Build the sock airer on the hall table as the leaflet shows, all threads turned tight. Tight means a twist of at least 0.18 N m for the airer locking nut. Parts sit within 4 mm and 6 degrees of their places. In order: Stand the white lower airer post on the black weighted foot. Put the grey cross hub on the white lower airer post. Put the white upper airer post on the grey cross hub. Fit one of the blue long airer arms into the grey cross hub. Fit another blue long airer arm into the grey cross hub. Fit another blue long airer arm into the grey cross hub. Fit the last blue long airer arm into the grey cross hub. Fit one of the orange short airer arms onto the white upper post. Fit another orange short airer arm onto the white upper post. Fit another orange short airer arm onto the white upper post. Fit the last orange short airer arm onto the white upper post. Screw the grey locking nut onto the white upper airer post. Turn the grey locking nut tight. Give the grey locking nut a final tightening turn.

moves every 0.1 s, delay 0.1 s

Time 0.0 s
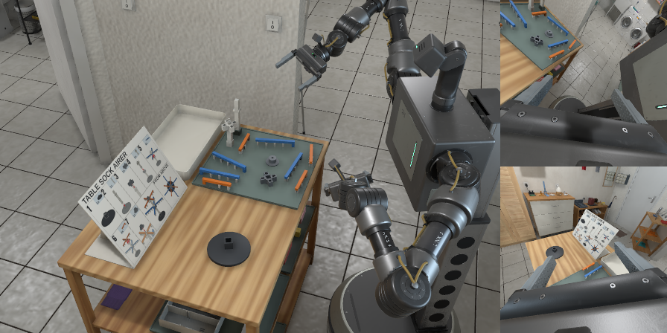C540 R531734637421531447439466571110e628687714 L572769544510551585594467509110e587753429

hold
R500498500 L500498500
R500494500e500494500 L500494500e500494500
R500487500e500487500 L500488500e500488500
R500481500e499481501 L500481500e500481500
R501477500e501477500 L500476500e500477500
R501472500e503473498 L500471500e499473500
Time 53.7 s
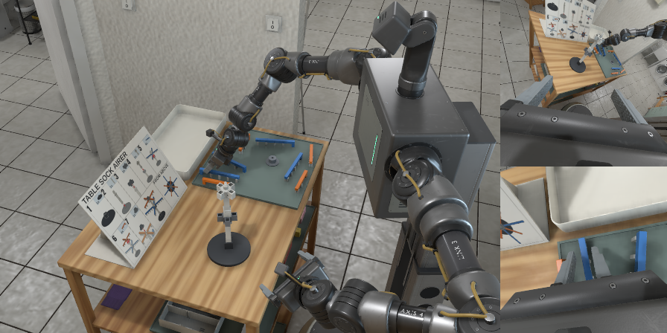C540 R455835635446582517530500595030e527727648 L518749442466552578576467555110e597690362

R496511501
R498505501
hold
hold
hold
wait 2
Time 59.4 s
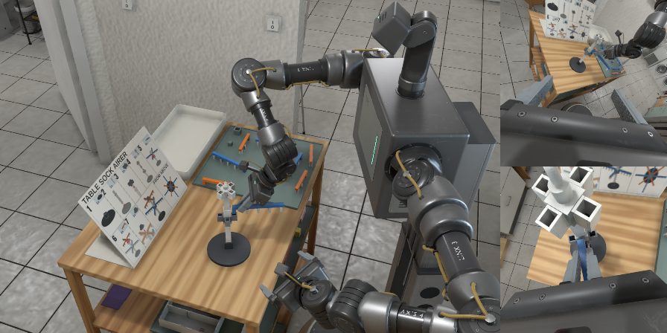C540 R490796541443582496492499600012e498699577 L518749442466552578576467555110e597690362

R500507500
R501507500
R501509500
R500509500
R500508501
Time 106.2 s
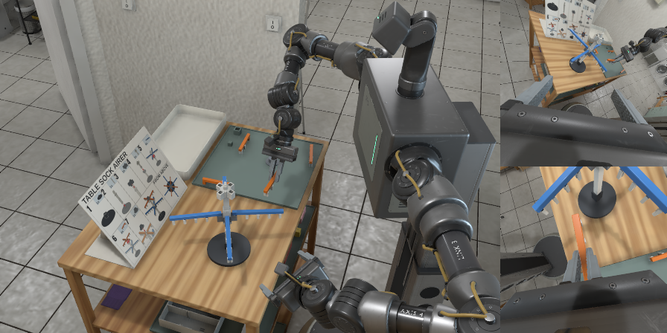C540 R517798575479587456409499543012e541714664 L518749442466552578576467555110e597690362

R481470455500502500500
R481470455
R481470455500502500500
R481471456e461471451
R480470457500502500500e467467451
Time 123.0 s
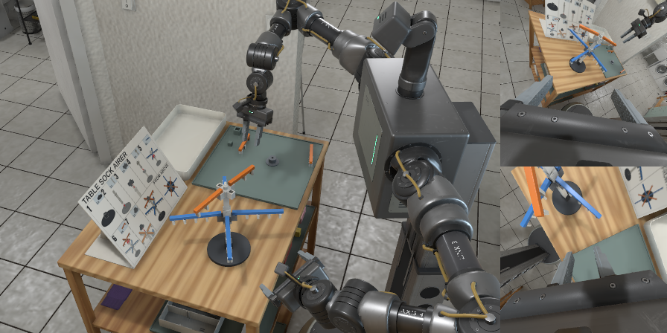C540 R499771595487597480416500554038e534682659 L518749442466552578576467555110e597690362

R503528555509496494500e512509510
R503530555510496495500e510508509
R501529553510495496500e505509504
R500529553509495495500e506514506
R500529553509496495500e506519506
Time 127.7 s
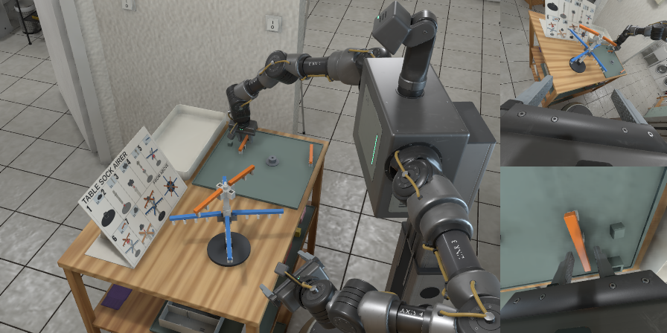C540 R493839685510595530405500532038e528729647 L518749442466552578576467555110e596690362

R501499500
hold
hold
R500500500500500500462
hold
hold
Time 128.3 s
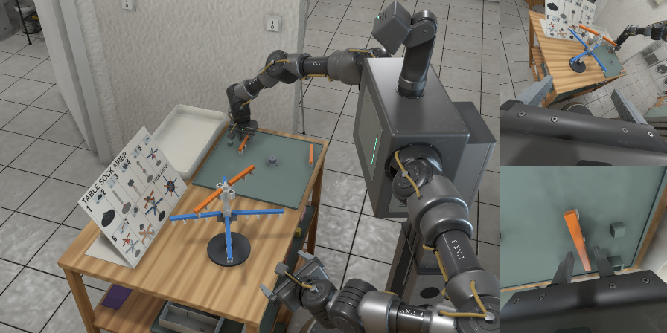C540 R494839685510595530405500532038e528729648 L518749442466552578576467555110e596690362

hold
hold
hold
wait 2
R500494500
R501486498
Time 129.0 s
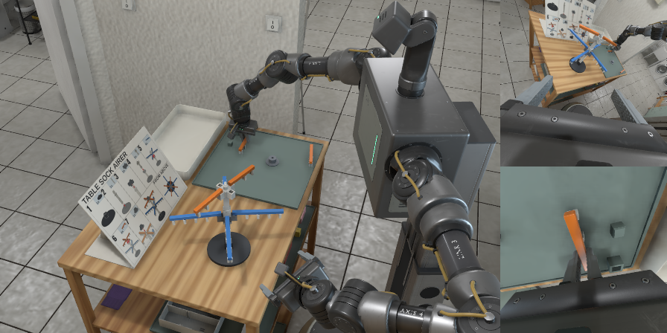C540 R494839685510595530405500531012e528729648 L518749442466552578576467555110e596690362

R505475490
R510467480
R510463469499498500500
R508463462499494499500
R503462458500491499500
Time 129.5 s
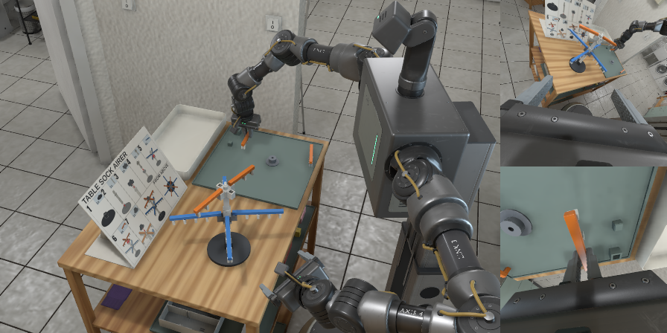C540 R497825676508595530404499529012e533716657 L518749442466552578576467555110e596690362

R498463456500488499500
R495463456500487499500
R494463456500486499500
R493462456500485499500
R492463456500485499500
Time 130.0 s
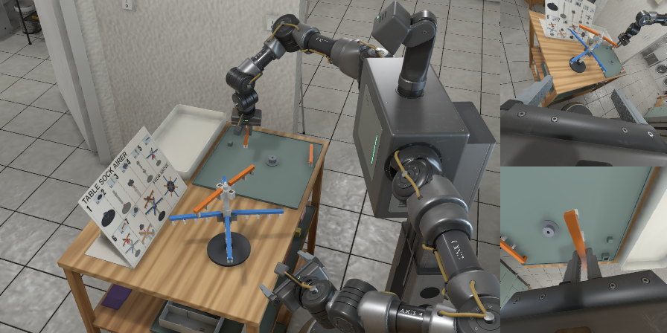C540 R495806654502595531400500508012e533703660 L518749442466552578576467555110e596690362

R491464456500485499500e484478487 Le500499500
R491464456500485500500e480473482
R490463455500485500500e479468479 Le501502500
R490463455500485499500e478464474
R491464456500484499500e480464472
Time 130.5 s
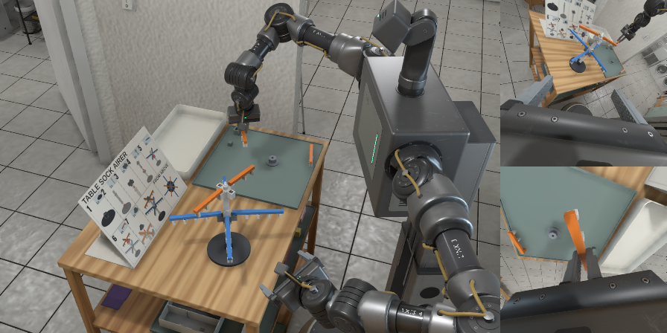C540 R491787632493595531402499482012e525691653 L518750442466552578576467555110e596689362

R490462455500484500500e482464471
R491465455500485500500e484462469
R492468455500485499500e485466467
R493469452500485499500e486470466
R494471451500485499500e488470464
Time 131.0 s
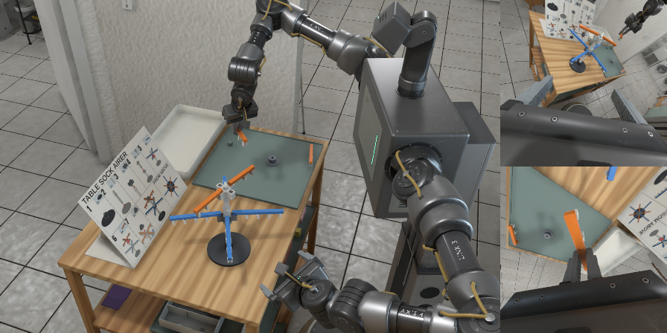C540 R487770610486595528410500456012e517673638 L518749442466552578576467555110e597690362

R496474450499486500500e490468459
R497477449499486500500e492471459
R500481447500487500500e490482459
R501485446500488500500e490487458
R503491447500489500500
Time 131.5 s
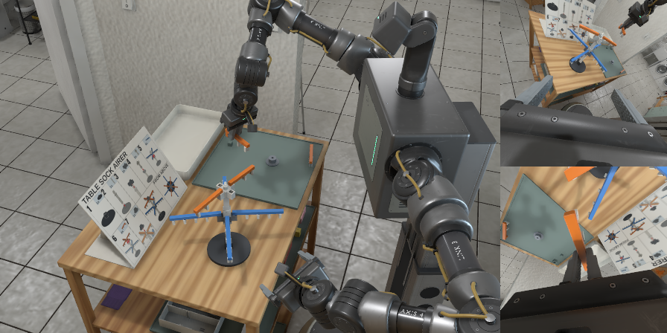C540 R485758583480595524424500435012e511659618 L518749442466552578576467555110e597690362

R505496447499490500500
R509503447499492500500
R511509448500494500500e492500448
R513515452500495500500e496498445
R513517458e497502452
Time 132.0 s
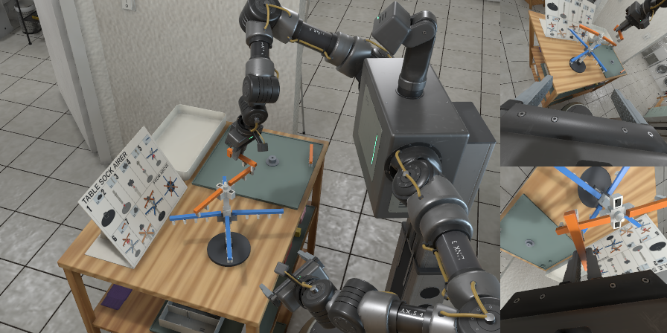C540 R489758557477595521434500425012e506657595 L518749442466552578576467555110e597690362

R511515470e497507468
R507510482
R503505493
R501502499
hold
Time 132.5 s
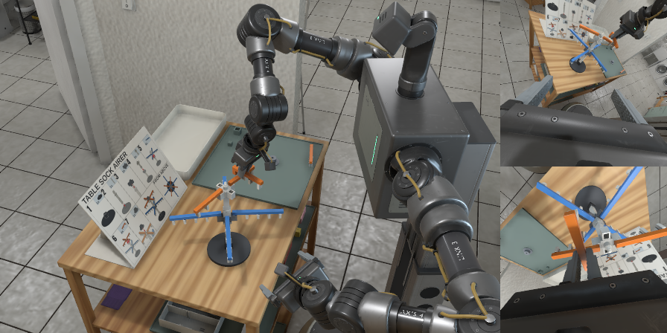C540 R493764546476595520435500424012e505659579 L518749442466552578576467555110e597690362

R501500500500499500500
hold
R500500498
R499500495
R498501488500500499500
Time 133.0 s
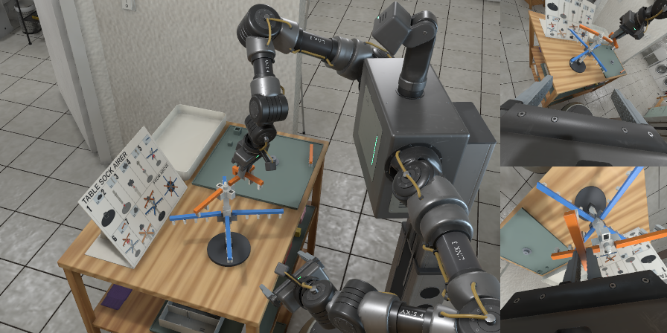C540 R493764545476595520436500424012e505660579 L518749442466552578576467555110e597690362

R496501479
R495502473
R496503470500499500500
R496504475
R498505485
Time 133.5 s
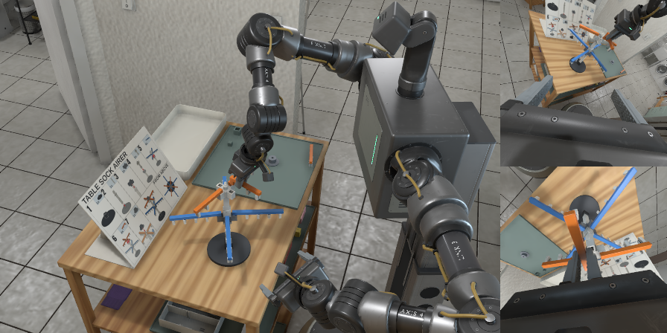C540 R491765534477595520436501423012e506662570 L518750442466552578576467555110e597690362

R499506494
R500507499
R500507501
R500507500
R500506499
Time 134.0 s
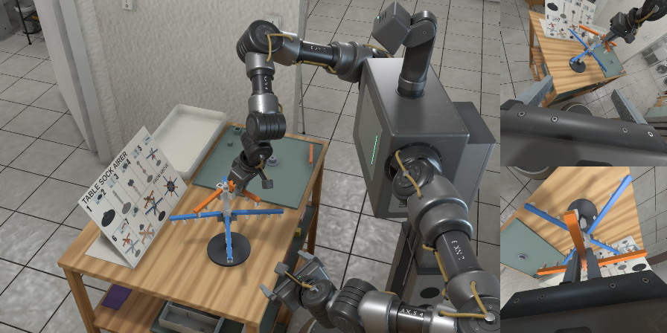C540 R491768531477595520436501423012e505665565 L518749442466552578576467555110e597690362

R500507500
R500510501
R500514501
R499516502
R498516502
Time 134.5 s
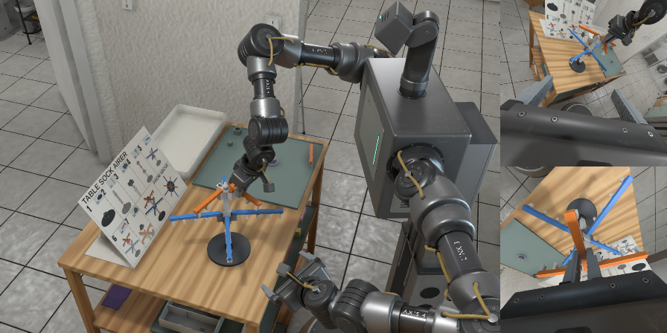C540 R491770531475594521436500423012e505667564 L519749442465551578576467555110e597690362

R498512502
R499509501
hold
hold
hold
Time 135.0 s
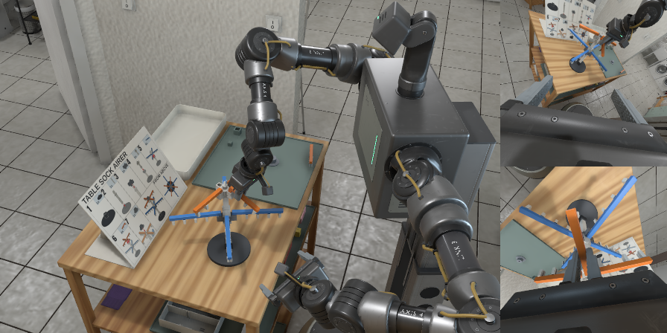C540 R491773531476595520436500423012e504669564 L518749442466552578576467555110e597690362

R499502501500500499500
R499502501
R500501501499500498500
R501499500496500495500
R501497499494500493500
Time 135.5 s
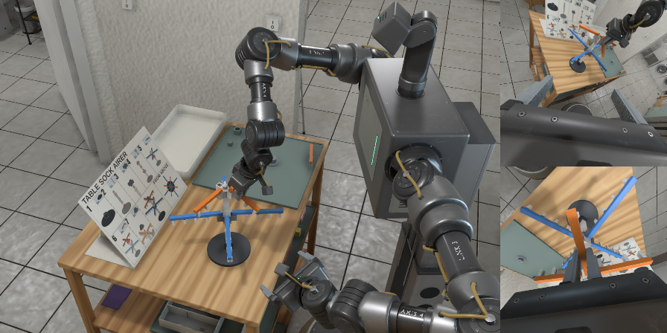C540 R491773531477595520436501423012e504669564 L518749442466552578576467555110e597690362

R500496500492500491500
R501496500492500491500
R501496500492500490500
R501497499493500491500
R500498500494500492500
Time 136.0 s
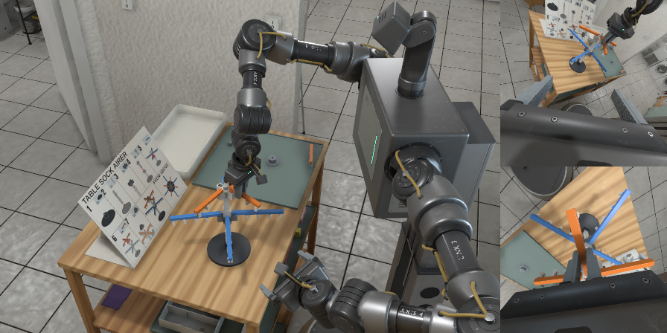C540 R491771531493599507436501423012e502669576 L518749442466552578576467555110e597690362

R500499500495500495500
R500499500
hold
hold
hold
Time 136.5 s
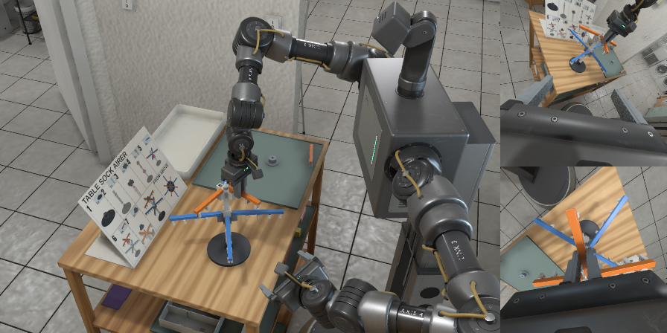C540 R491771531499600502436500423012e501670582 L518749442466552578576467555110e597690362

R501502500
R501504500
R501506500
R500506500
R500506500
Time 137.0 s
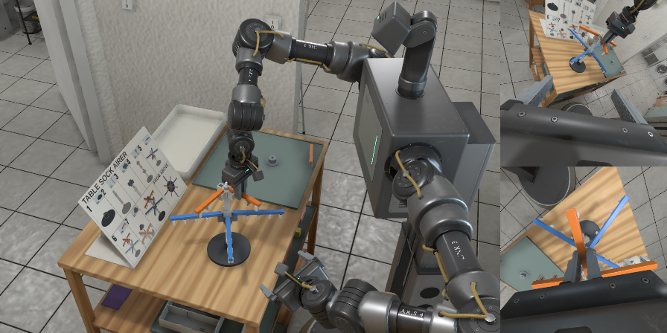C540 R491773530499600502436501423012e501671581 L518749442466552578576467555110e597690362

R500504500
hold
R500501501
hold
hold
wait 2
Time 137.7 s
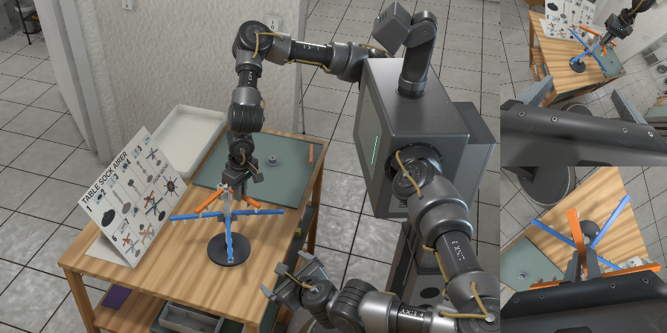C540 R491774531498600502436500423012e501673581 L518749442466552578576467555110e597690362

R500500500500500500526
hold
hold
hold
hold
hold
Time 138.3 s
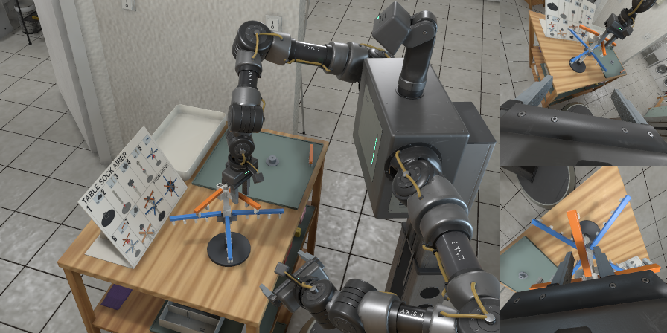C540 R491774531498600502436500423038e501673581 L518749442466552578576467555110e597690362

R500494500
R501485501
R502472505
R505463512
R508462525500502499500e512467526
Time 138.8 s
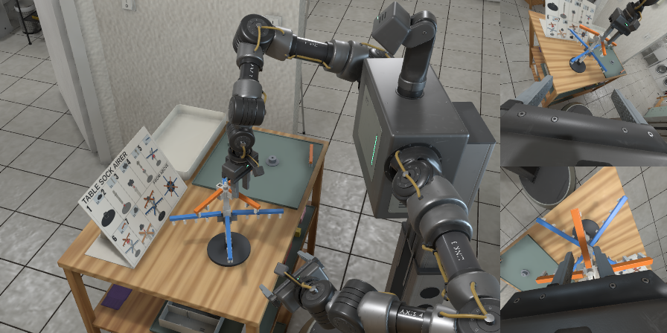C540 R492767532498600502436500423038e502669583 L518750442466552578576466555110e597690362

R512468537500505499500e512473537
R514483548500508499500e510485547
R516499554500511500500e508498551
R516510556500513500500e508506551
R516514554500514499500e510509550
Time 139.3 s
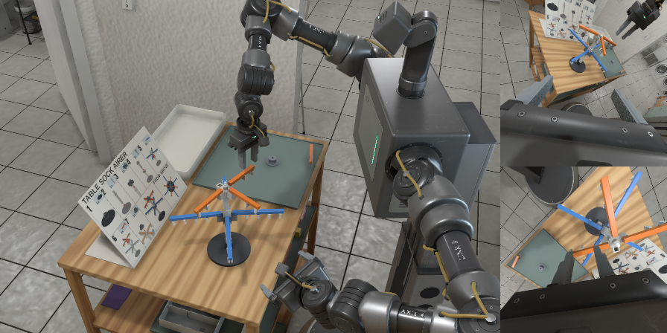C540 R498757553499600502427500431038e507658602 L518749442466552578576467555110e597690362

R516516553500514499500
R516518552500514499500
R516519553500515500500
R516520553500515500500
R516521553500514500500
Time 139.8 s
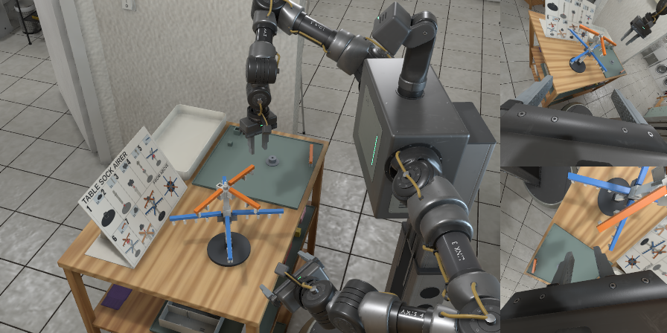C540 R507767582500600501411500454038e515667633 L518749442466552579576467555110e597690362

R516521551500514500500e527526551
R517522550500514500500e531529550
R517522550500514500500
R519523549500513500500
R520524548500512500500
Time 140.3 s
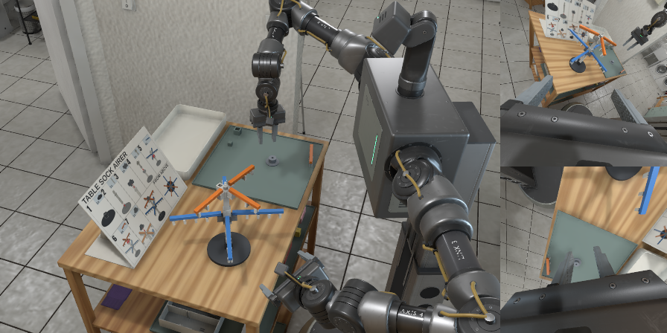C540 R514777605500600500403500475038e528678653 L518749442466552578576467555110e597690362

R521525546500511500500e545530536
R522525545500511500500
R524526544500510500500
R525526541500509500500e550524525
R527528540501508500500e551524520
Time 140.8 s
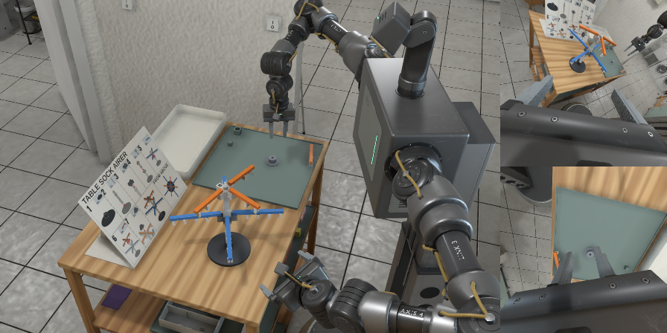C540 R525790628500600500400500493038e551692672 L518749442466552578576467555110e597690362

R527528539501508500500e550521516
R528528537500507500500
R530529536500506500500
R531530534500505501500
R531530532500504501500
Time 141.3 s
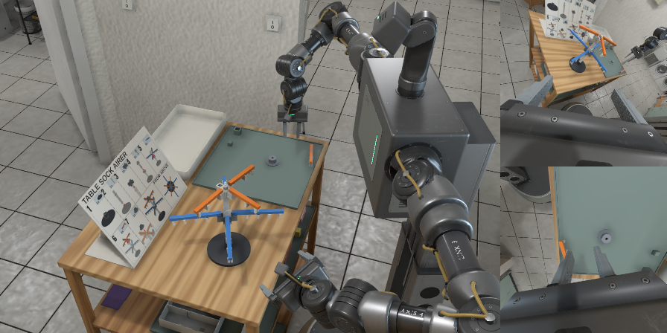C540 R539805647501600500400501505038e575701680 L518749442466552578576467555110e597690362

R532529530500503500500
R533530529500503500500
R532529526
R530527523
R524520516
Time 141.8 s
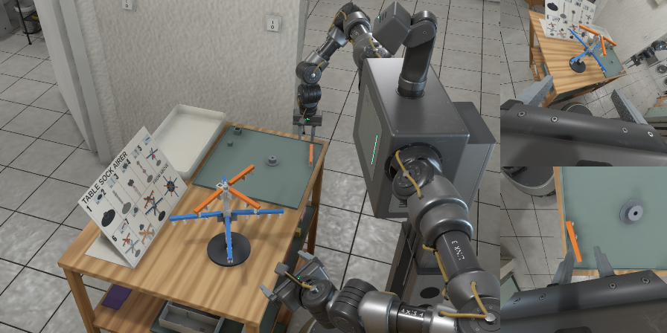C540 R555820661500600500401500510038e589702681 L518749442466552578576467555110e597690362

R516513510
R507506504500501500500
R502502501
hold
hold
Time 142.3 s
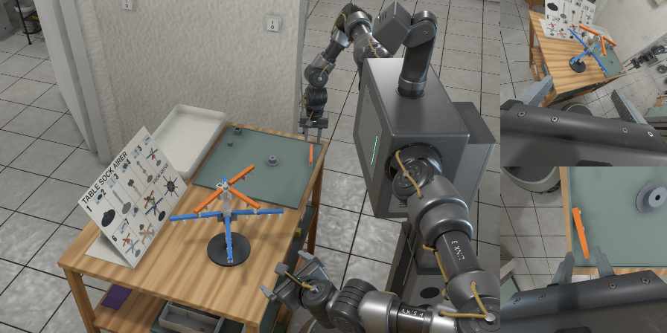C540 R561825665500600500401500511038e591702681 L518749442466552578576467555110e597690362

hold
R500504500
R500509500
R500517499
R499523499
R499525499e478514496
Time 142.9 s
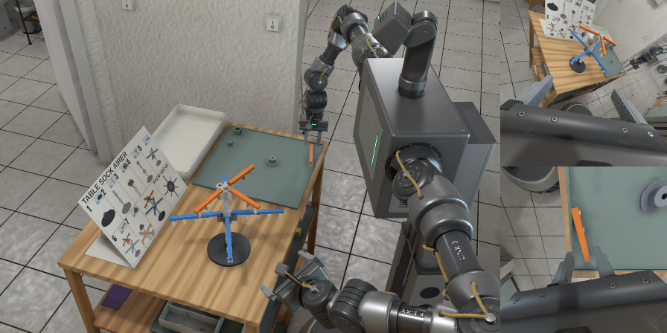C540 R561831665500600500401500511038e584705680 L518749442466552578576467555110e597690362

R500523499e485514497
R501518499
R500512499
R500506499
hold
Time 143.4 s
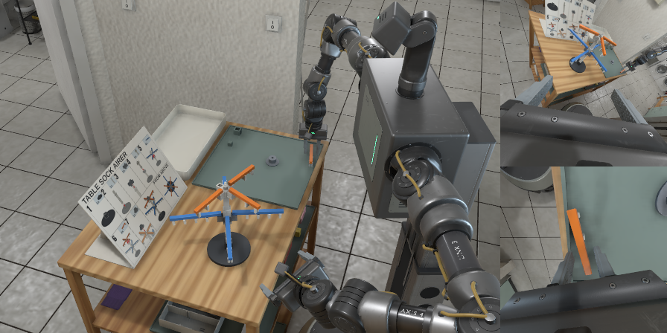C540 R561839664500600500401500511038e579710679 L518749442466552578576467555110e597690362

hold
hold
R500499500500499500462
hold
hold
hold
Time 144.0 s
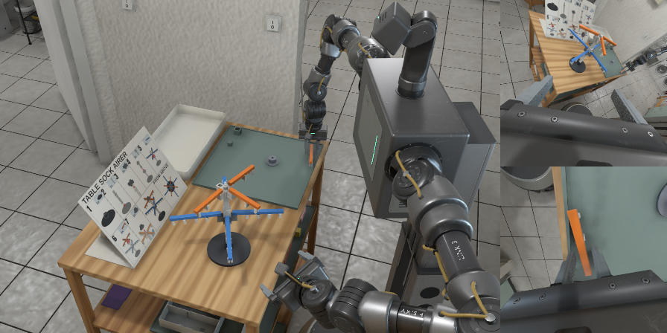C540 R561839664500600500401500510024e578711679 L518749442466552578576467555110e597690362

hold
hold
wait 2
R500494500
R499486498500502500500
R495477489500506500500
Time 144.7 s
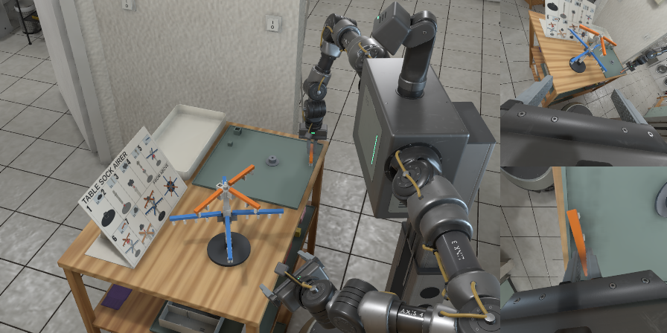C540 R561837664500600500401500510012e579710679 L518749442466552578576467555110e597690362

R490472477500512500500
R484470468500516500500
R480471463500519500500
R476472464500520500500
R473471465500521500500
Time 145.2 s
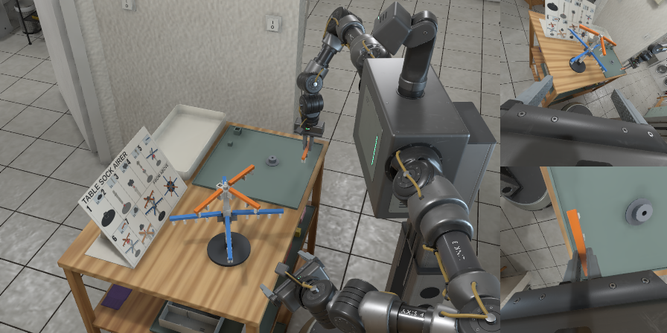C540 R554823651500600500406500534012e582706680 L518749442466552578576467555110e597690362

R471470467500521500500
R471469467500521499500
R470469468500521499500
R469468468500521500500
R469468469500521500500
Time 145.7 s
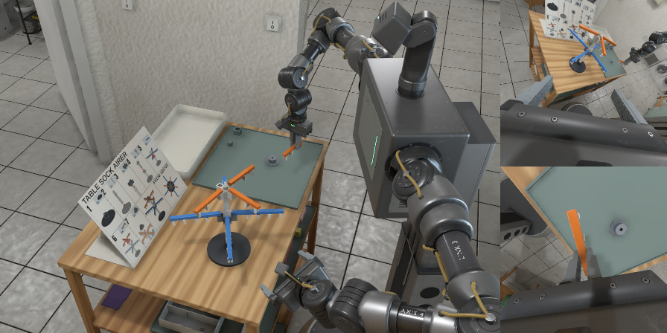C540 R540808634500600500424500566012e570706678 L518749442466552578576467555110e597690362

R469467469500521499500
R468467469500521499500
R469467470500521500500e455483480
R469467469500521500500e453471478
R468467470500521500500e456464474
